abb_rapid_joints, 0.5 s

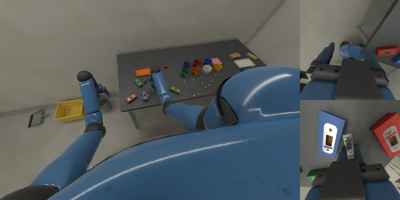R joints 8 26 71 0 -97 73, 586 -286 12, 0 0 -100, -99 -15 0, 25. L joints -6 32 82 0 -114 6, 604 160 125, 0 0 -100, 0 -100 0, 94. Torso joints 730. Camera 90 -26 788, 45 -19 -87, -40 -92 0
T_ROB_R: MoveAbsJ [7.9,25.8,71.1,0.0,-96.8,73.5], vmax, fine, tool0;
T_ROB_R: g_MoveTo 24.6;
T_ROB_L: MoveAbsJ [-6.1,31.6,82.0,0.0,-113.6,6.1], vmax, fine, tool0;
T_ROB_L: g_MoveTo 94.0;
Set_torso [730.2];

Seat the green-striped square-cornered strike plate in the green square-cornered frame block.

T_ROB_R: MoveAbsJ [8.3,25.9,70.7,2.7,-97.4,73.5], vmax, fine, tool0;
T_ROB_R: g_MoveTo 22.5;
T_ROB_L: MoveAbsJ [-6.0,31.7,81.9,0.0,-113.6,6.1], vmax, fine, tool0;
